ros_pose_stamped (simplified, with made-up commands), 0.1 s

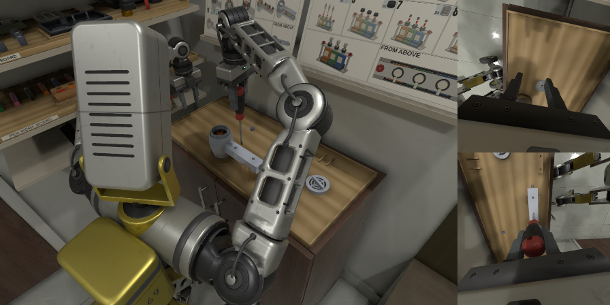R 420 23 291, 0 1 -100, -100 6 0, 33. L 513 314 160, 0 0 -100, 96 -30 0, 45. Base. Camera -110 -346 683, 58 47 -67, 56 -82 -9
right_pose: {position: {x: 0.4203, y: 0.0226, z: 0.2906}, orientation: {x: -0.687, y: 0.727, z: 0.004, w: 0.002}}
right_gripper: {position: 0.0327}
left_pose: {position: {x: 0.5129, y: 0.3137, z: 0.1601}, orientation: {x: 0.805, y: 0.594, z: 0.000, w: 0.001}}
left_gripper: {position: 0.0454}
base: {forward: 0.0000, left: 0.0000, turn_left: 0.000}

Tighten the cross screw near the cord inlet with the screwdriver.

right_pose: {position: {x: 0.4180, y: 0.0137, z: 0.2876}, orientation: {x: -0.808, y: 0.589, z: 0.009, w: -0.003}}
right_gripper: {position: 0.0180}
left_pose: {position: {x: 0.5129, y: 0.3135, z: 0.1601}, orientation: {x: 0.805, y: 0.594, z: 0.000, w: 0.001}}
